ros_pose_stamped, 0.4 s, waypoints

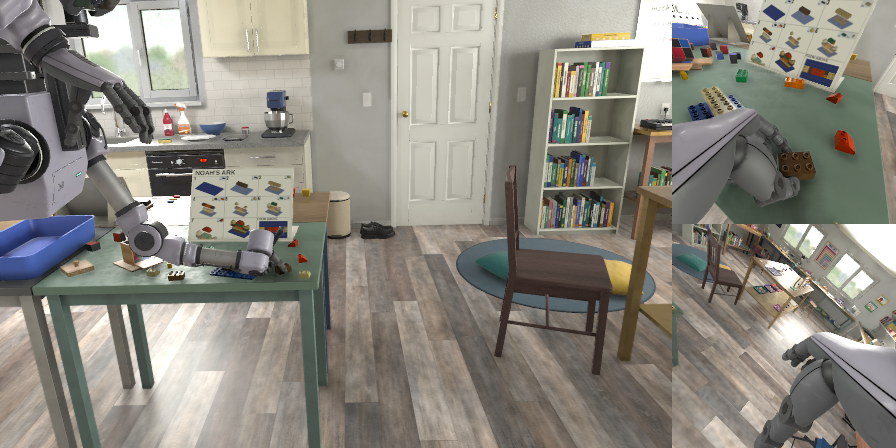R 278 -354 565, 0 0 -100, 100 0 0, 96, tips 15 -12 123, 26 105 124, 5 106 125, -16 106 122, -40 102 103. L 558 333 13, 55 31 -78, 59 -80 10, 17, tips 15 -23 124, 22 -66 125, 5 -44 74, -11 -41 66, -27 -38 59. Base. Camera 505 -1207 668, 15 94 -31, 98 -17 -3
right_pose: {position: {x: 0.2780, y: -0.3537, z: 0.5649}, orientation: {x: 0.707, y: 0.707, z: 0.000, w: 0.000}}
right_gripper: {position: 0.0960}
right_thumb: {thumb_x: 0.0150, thumb_y: -0.0121, thumb_z: 0.1231}
right_index: {index_x: 0.0259, index_y: 0.1054, index_z: 0.1244}
right_middle: {middle_x: 0.0050, middle_y: 0.1063, middle_z: 0.1253}
right_ring: {ring_x: -0.0161, ring_y: 0.1062, ring_z: 0.1217}
right_little: {little_x: -0.0397, little_y: 0.1020, little_z: 0.1032}
left_pose: {position: {x: 0.5575, y: 0.3326, z: 0.0134}, orientation: {x: -0.890, y: -0.311, z: -0.330, w: 0.057}}
left_gripper: {position: 0.0170}
left_thumb: {thumb_x: 0.0148, thumb_y: -0.0229, thumb_z: 0.1241}
left_index: {index_x: 0.0222, index_y: -0.0660, index_z: 0.1254}
left_middle: {middle_x: 0.0050, middle_y: -0.0438, middle_z: 0.0737}
left_ring: {ring_x: -0.0113, ring_y: -0.0405, ring_z: 0.0658}
left_little: {little_x: -0.0270, little_y: -0.0376, little_z: 0.0594}
base: {forward: 0.0000, left: 0.0000, turn_left: 0.000}

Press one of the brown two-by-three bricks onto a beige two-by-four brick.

right_pose: {position: {x: 0.2780, y: -0.3537, z: 0.5647}, orientation: {x: 0.707, y: 0.707, z: 0.000, w: 0.000}}
left_pose: {position: {x: 0.5563, y: 0.3325, z: 0.0236}, orientation: {x: -0.892, y: -0.305, z: -0.330, w: 0.054}}
left_gripper: {position: 0.0004}
left_thumb: {thumb_x: 0.0158, thumb_y: -0.0345, thumb_z: 0.1222}
left_index: {index_x: 0.0212, index_y: -0.0553, index_z: 0.1226}
left_middle: {middle_x: 0.0050, middle_y: -0.0438, middle_z: 0.0686}
left_ring: {ring_x: -0.0114, ring_y: -0.0406, ring_z: 0.0607}
left_little: {little_x: -0.0270, little_y: -0.0376, little_z: 0.0561}
base: {forward: 0.0000, left: 0.0003, turn_left: -0.001}
